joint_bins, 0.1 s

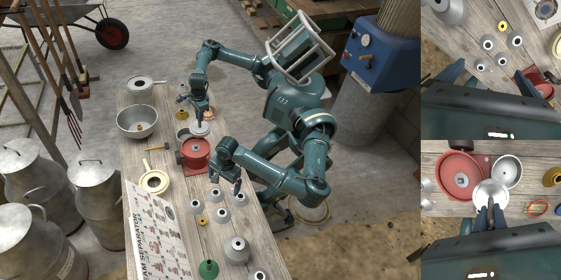R joints 105 28 -91 97 -76 95 -126, 446 -86 928, -1 0 -100, 25 -97 -1, 16. L joints 105 61 -90 104 -80 100 -101, 442 300 933, 2 0 -100, 57 -82 1, 110. Torso joints 261. Base. Camera 654 885 1854, -18 -65 -74, -97 25 1

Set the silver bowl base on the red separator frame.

128 114 127 112 127 127 125 1 128 128 128 128 128 128 128 255 129 128 128 128
